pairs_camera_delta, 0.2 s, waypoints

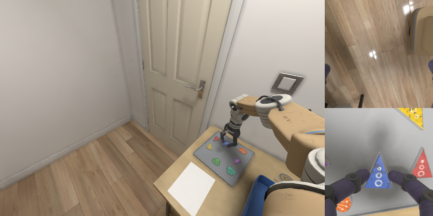R 400 219 772, 0 82 58, -42 -53 74, 23, tips 0 -20 146, 0 20 146. L -592 443 -46, 0 82 58, 87 -29 41, 126, tips 0 75 146, 0 -74 147. Base. Head -30 35. Camera 675, 0 -82 -58

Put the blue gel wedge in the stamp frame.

R: position x=-23 y=-12 z=-42 rotation rx=-0.4 ry=-7.8 rz=-5.5 grip=-15 thumb thumb_x=+0 thumb_y=+6 thumb_z=-2 index index_x=+0 index_y=-7 index_z=-2 | L: position x=+0 y=+0 z=+0 | base forward=+0 left=+0 turn_left=+0.0
